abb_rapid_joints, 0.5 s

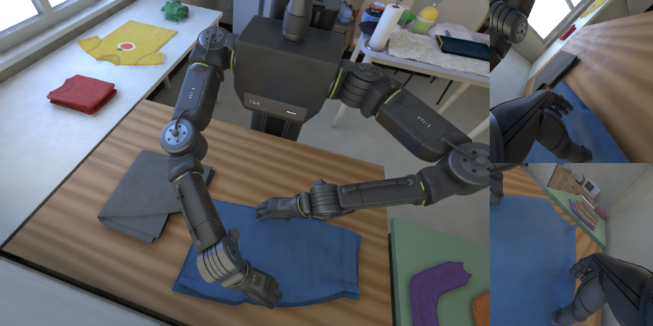R joints 72 -1 -77 45 98 -62 -56, 576 106 44, 0 0 -100, -3 100 0, 65, tips 13 1 104, 18 79 105, 3 79 105, -11 79 102, -23 80 90. L joints 92 54 -118 124 92 -33 -26, 372 98 44, 0 -1 -100, -4 100 -1, 66, tips 13 0 104, 18 -79 105, 4 -79 105, -10 -79 102, -23 -80 90. Torso joints 664. Base. Camera 710 62 712, -59 -13 -80, -31 95 7
T_ROB_R: MoveAbsJ [71.6,-1.2,-77.1,44.6,97.8,-62.1,-55.9], vmax, fine, tool0;
T_ROB_R: g_MoveTo 65.4;
T_ROB_R: Set_thumb [13.0,0.6,104.3];
T_ROB_R: Set_index [17.6,78.7,105.3];
T_ROB_R: Set_middle [3.3,78.6,105.1];
T_ROB_R: Set_ring [-10.6,79.3,102.2];
T_ROB_R: Set_little [-23.3,80.2,89.8];
T_ROB_L: MoveAbsJ [92.1,53.6,-117.7,124.1,92.3,-32.7,-26.2], vmax, fine, tool0;
T_ROB_L: g_MoveTo 66.3;
T_ROB_L: Set_thumb [12.9,0.0,104.3];
T_ROB_L: Set_index [17.8,-78.8,105.5];
T_ROB_L: Set_middle [3.9,-79.0,105.3];
T_ROB_L: Set_ring [-10.4,-79.3,101.9];
T_ROB_L: Set_little [-22.9,-80.0,89.8];
Set_torso [663.7];
Set_base [0.0,0.0,0.0];

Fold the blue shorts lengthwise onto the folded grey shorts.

T_ROB_R: MoveAbsJ [70.6,-1.9,-77.8,42.4,98.5,-61.1,-57.9], vmax, fine, tool0;
T_ROB_R: g_MoveTo 65.5;
T_ROB_R: Set_thumb [13.0,0.4,104.2];
T_ROB_R: Set_index [17.6,78.6,105.3];
T_ROB_R: Set_middle [3.3,78.4,105.1];
T_ROB_R: Set_ring [-10.6,78.7,102.2];
T_ROB_L: MoveAbsJ [90.1,52.9,-118.4,122.8,90.6,-31.2,-26.3], vmax, fine, tool0;
T_ROB_L: g_MoveTo 66.4;
T_ROB_L: Set_thumb [13.1,0.4,104.2];
T_ROB_L: Set_index [17.7,-78.8,105.4];
T_ROB_L: Set_middle [3.8,-78.8,105.3];
T_ROB_L: Set_ring [-10.5,-78.7,101.9];
T_ROB_L: Set_little [-22.8,-80.1,89.9];
